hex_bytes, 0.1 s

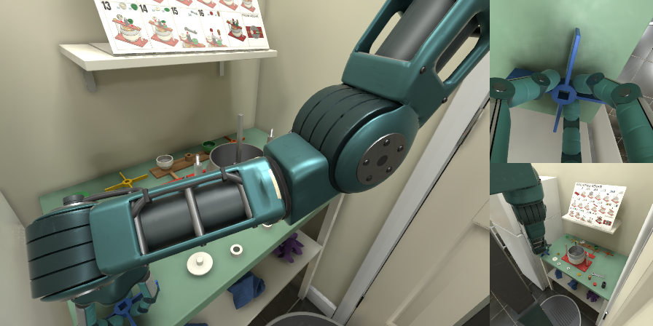R -162 403 186, 0 100 0, 51 0 -86, 18, tips 0 -22 152, 9 5 152, -17 10 152. Base. Camera 1237, 3 53 84, 100 -6 0

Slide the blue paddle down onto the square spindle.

83C7E4764800800800FA180080080080F807800800800800800800800
